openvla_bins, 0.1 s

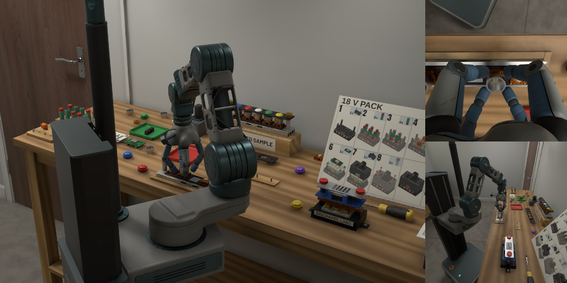R -94 87 1853, 1 92 40, -18 -39 90, 40, tips 0 -29 157, 30 0 158, 0 30 158, -30 0 158. Base. Camera 875, 0 -92 -40

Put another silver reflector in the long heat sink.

128 122 126 128 128 128 67 128 126 128 130 128 128 128 130 128 126 128 128 128 128 128
